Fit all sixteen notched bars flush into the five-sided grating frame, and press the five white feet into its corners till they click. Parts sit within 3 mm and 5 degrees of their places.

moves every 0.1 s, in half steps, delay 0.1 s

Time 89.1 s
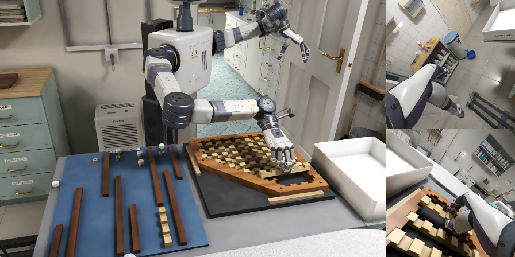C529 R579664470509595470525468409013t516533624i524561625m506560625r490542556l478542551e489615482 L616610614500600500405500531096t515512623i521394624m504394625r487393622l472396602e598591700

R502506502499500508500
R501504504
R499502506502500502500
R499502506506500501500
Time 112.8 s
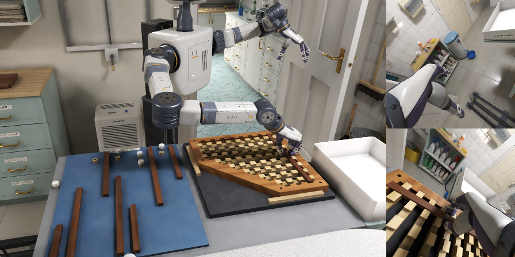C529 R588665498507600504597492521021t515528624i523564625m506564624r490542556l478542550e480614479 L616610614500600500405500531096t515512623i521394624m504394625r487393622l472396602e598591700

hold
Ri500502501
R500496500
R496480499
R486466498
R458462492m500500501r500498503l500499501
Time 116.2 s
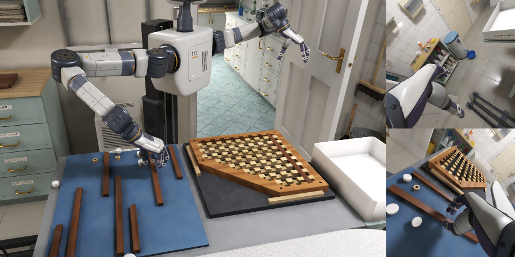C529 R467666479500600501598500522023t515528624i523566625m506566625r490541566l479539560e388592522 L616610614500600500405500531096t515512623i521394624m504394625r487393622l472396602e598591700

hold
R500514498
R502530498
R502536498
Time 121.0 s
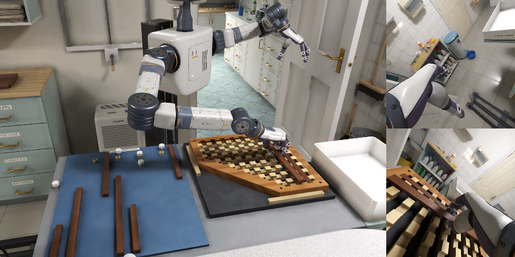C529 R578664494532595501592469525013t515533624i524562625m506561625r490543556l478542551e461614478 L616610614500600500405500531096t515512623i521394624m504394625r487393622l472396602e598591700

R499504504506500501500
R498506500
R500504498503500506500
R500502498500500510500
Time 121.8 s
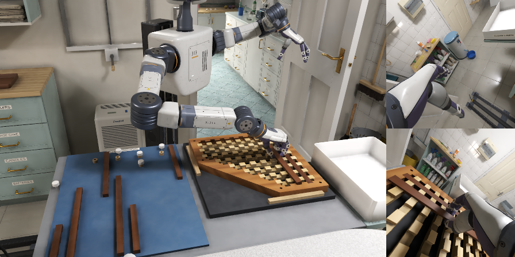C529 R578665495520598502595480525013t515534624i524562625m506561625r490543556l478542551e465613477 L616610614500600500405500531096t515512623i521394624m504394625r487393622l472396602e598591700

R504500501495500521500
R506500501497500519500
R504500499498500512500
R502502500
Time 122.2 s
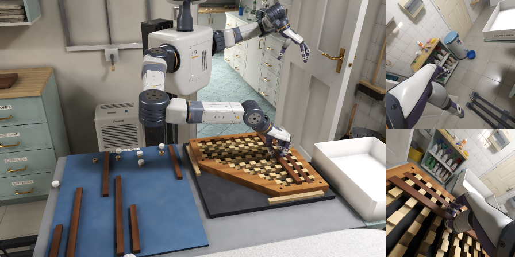C529 R578665495509600500596492525013t515533624i524562625m506561625r490543556l478542551e470611477 L616610614500600500405500531096t515512623i521394624m504394625r487393622l472396602e598591700

hold
R500502500
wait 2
R500502502502500500500
R500502502504500501500
R500502500506500501500
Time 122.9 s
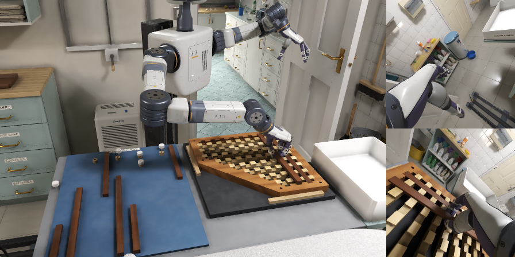C529 R578665495508600500596493525013t515533624i524562625m506561625r490543556l478542551e471611478 L616610614500600500405500531096t515512623i521394624m504394625r487393622l472396602e598591700

hold
R500502500502500502500
hold
hold
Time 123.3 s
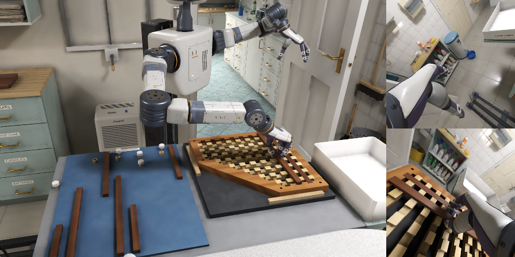C529 R578665495507600502596493525013t515533624i524562625m506561625r490543556l478542551e471611478 L616610614500600500405500531096t515512623i521394624m504394625r487393622l472396602e598591700

Rt500514496i499495499m500492497
Rt500505499i500498500m500497499
Rt500499500i500501500m500501500
Rt500497500i500503500m500503500
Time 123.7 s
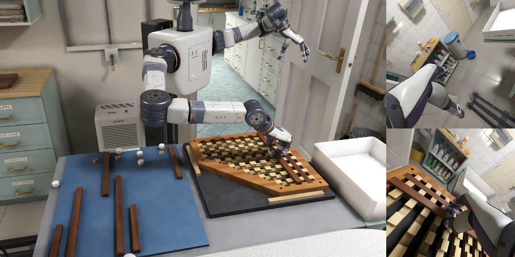C529 R578665495507600503597493525014t515532625i524562625m507561625r490543556l478542551e471611478 L616610614500600500405500531096t515512623i521394624m504394625r487393622l472396602e598591700

Rt500497500i500505500m500504500
Ri500504500
Rm500503501
Ri500502500m500503501
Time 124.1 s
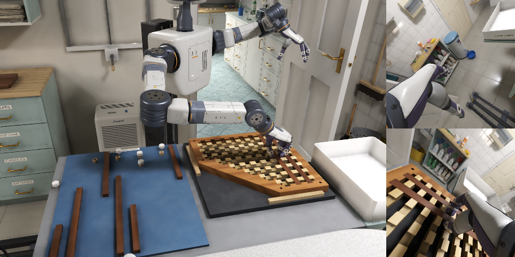C529 R578665495507600503597493525020t515529625i523565625m507563624r490543556l478542551e471611478 L616610614500600500405500531096t515512623i521394624m504394625r487393622l472396602e598591700

Ri501502500m500503501
Rm500503501
R500496500m500503501
R495482497i500498500
R487466492t500499499
R460462480t500498500r500497503l500499501
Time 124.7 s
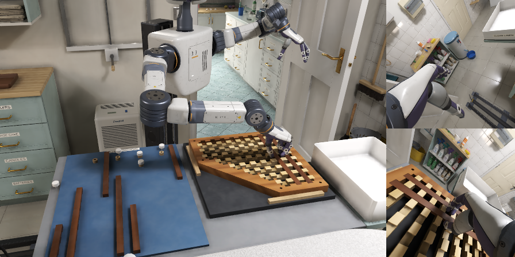C529 R578664495506600503597493525023t515529625i524567625m506567625r490543556l478542551e471611478 L616610614500600500405500531096t515512623i521394624m504394625r487393622l472396602e598591700

R432468468i500500501m500499500r500498506l501498505
R410480456r500499505l501499504e413482500
R401492453500500502500r500500503l501499506
R397498452r500500502
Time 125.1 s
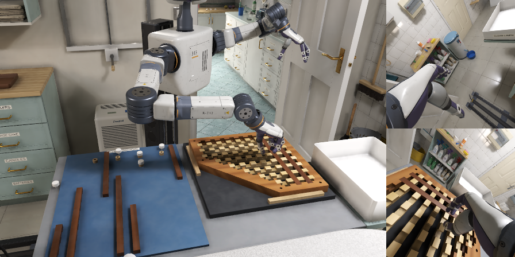C529 R566657489507600502597493525024t515527625i524566626m506566625r490541561l478540554e458608477 L616610614500600499405500531096t515512623i521394624m504394625r487393622l472396602e598591700

R399500453500500502500r500500502l500499504
R399500451500502502500r500500502l500500502
R399500449499502504500r500500502
R399500451r500500502
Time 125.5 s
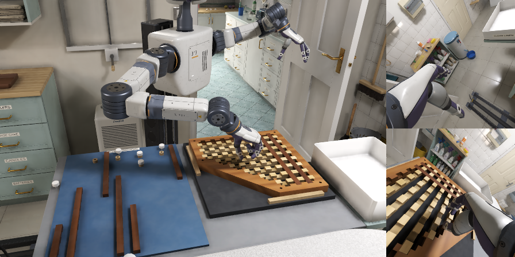C529 R542657478506600502597494524024t515527625i524566626m506566625r490541563l478539559e434605481 L616610614500600499405500531096t515512623i521394624m504394625r487393622l472396602e598591700

R399500453r500500502
R399500451500500502500
R399500451
R399502451
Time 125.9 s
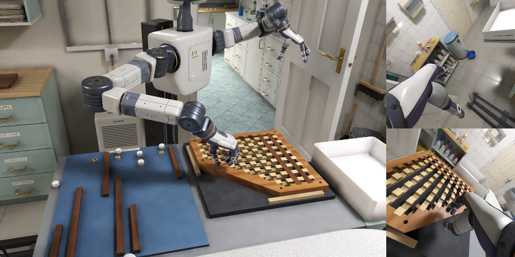C529 R522657468504600501597495524024t515527625i524566626m506566625r490540565l478539559e420601488 L616610614500600500405500531096t515512623i521394624m504394625r487393622l472396602e598591700

R399502451500502502500
R399500451
R399500451499500504500
R399500451e464494526
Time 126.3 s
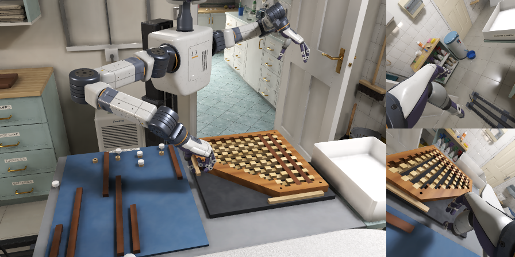C529 R501657458504600501597496523024t515527625i524566626m506566625r490540566l478539559e410598495 L616610614500600500405500531096t515512623i521394624m504394625r487393622l472396602e598591700

R399502451
R399500449500502502500
R399502451
R397500452
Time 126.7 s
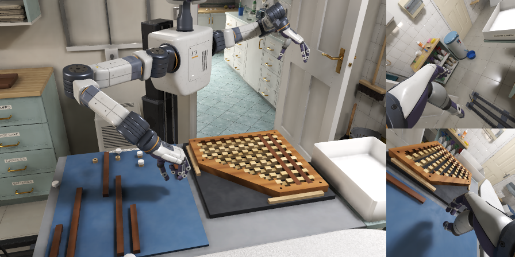C529 R483657449503600501597497523024t515527625i524566626m506566625r490540566l478539559e405597499 L616610614500600500405500531096t515512623i521394624m504394625r487393622l472396602e598591700

R397500452498500502500
R399502451499500504500
R403508453
R410520456500502502500
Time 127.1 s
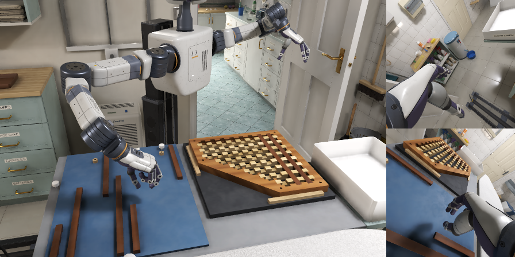C529 R460657438501600500597499523024t515527625i524566626m506566625r490540566l478539559e404596500 L616610614500600500405500531096t515512623i521394624m504394625r487393622l472396602e598591700

R423534464
R450542476
R474540488498500502500
R491526495
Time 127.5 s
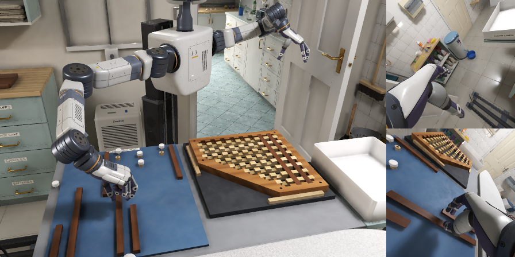C529 R447663431501600500598499522024t515527625i524566626m506566625r490540566l478539559e406597498 L616610614500600500405500531096t515512623i521394624m504394625r487393622l472396602e598591700

hold
hold
hold
R500514502
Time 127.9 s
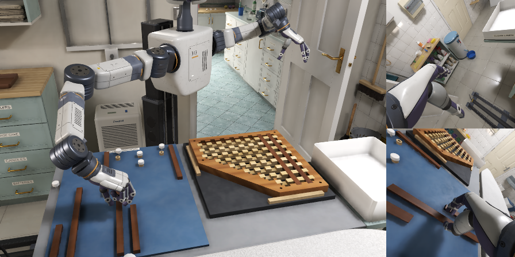C529 R445666431500600500598500522024t515527625i524566626m506566625r490540566l478539559e406598498 L616610614500600500405500531096t515512623i521394624m504394625r487393622l472396602e598591700

R501528504
R501534504
R500532500t500506500i500493500m500495500
R500522500
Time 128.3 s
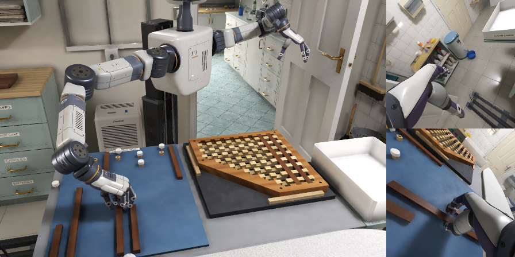C529 R445671431500600500598500522024t515527625i524566626m506566625r490540566l478539559e407598497 L616610614500600500405500531096t515512623i521394624m504394625r487393622l472396602e598591700

Rt500506500m500495500
R500504500t500504499i499497499m500499500
Rt501511496i498494497m500496498r500500498l501500498
Rt501516495i498492497m499495497r500500497
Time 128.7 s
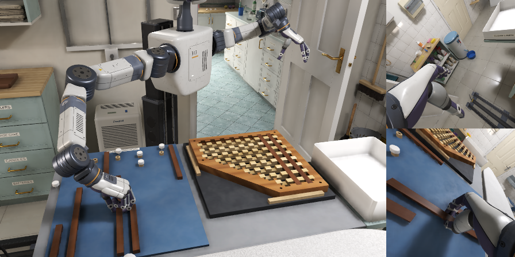C529 R446673431500600500598500522015t515531625i524561626m506561625r490540565l479539559e408598496 L616610614500600500405500531096t515512623i521394624m504394625r487393622l472396602e598591700

Rt501514496i499493498l501500497
Rt502517494i499492497m499495497r500500497
R500494500t502518493i499491496m500494497r500500497l500500498
R500476500t502519493i498489496m500492497l500500498
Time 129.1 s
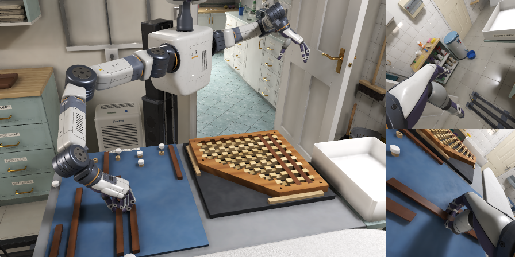C529 R446673431500600500598500522013t515533624i524561625m506561624r490540561l479539556e408598497 L616610614500600500405500531096t515512623i521394624m504394625r487393622l472396602e598591700

R504450501r500500497l500500498
R518422509l500501498
R538414520502500498500t502519494r500501497l500501498
R566430534501500496500l500501498
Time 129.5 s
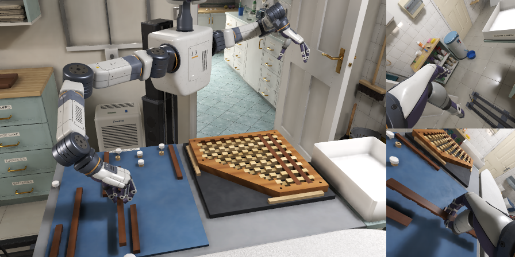C529 R448662432500600500598500522013t515533624i524560625m506561625r490540559l479540553e405597499 L616610614500600500405500531096t515512623i521394624m504394625r487393622l472396602e598591700

R590458544501500494500e484500515
R603482550501500492500r499501499l500501499
R605494552501500492500
R605498552501500492500t503518494i498490497l500501499
